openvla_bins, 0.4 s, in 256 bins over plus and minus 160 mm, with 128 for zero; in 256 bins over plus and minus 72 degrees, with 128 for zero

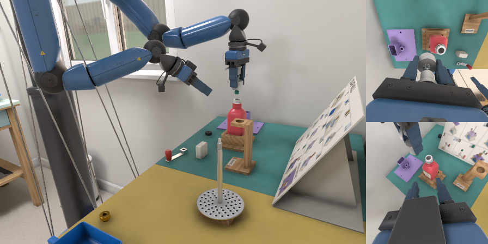R 79 -118 897, 77 50 40, 26 32 -91, 46. L 208 -150 951, 6 94 35, -66 30 -69, 42. Base. Camera 434, -6 -94 -35

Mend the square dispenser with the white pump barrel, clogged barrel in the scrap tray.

118 128 127 128 126 126 125 115 134 114 128 128 128 88 128 128 128
